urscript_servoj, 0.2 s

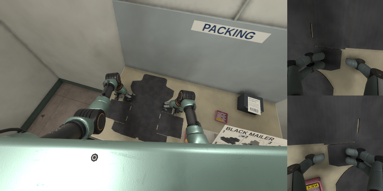R joints 4 -2 77 9 -78 -78, 439 -177 807, 5 19 -98, 24 95 19, 46, tips 0 -32 130, 12 31 130, -12 31 130. L joints 27 -4 45 7 -75 -104, 523 151 808, -5 -18 -98, 24 95 -19, 46, tips 0 32 130, 12 -31 130, -12 -31 130. Torso joints 886. Base. Head 2 62. Camera 118 2 1629, 47 1 -88, 3 -100 0
servoj([0.0612, -0.0402, 1.3496, 0.1501, -1.3638, -1.3530]) # right
rq_move(162) # right
set_thumb([0.000, -0.032, 0.130]) # right
set_index([0.012, 0.031, 0.130]) # right
set_middle([-0.012, 0.031, 0.130]) # right
servoj([0.4694, -0.0765, 0.7901, 0.1235, -1.3039, -1.8189]) # left
rq_move(162) # left
set_thumb([0.000, 0.032, 0.130]) # left
set_index([0.012, -0.031, 0.130]) # left
set_middle([-0.012, -0.031, 0.130]) # left
set_torso([0.886])
set_base([0.000, 0.000, 0.0000])
set_head([0.0315, 1.0837])

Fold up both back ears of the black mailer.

servoj([0.0633, -0.0371, 1.3306, 0.1542, -1.3475, -1.3559]) # right
servoj([0.4841, -0.0773, 0.7478, 0.1241, -1.2759, -1.8207]) # left
rq_move(161) # left
set_thumb([0.000, 0.032, 0.129]) # left
set_base([0.000, 0.000, 0.0001])
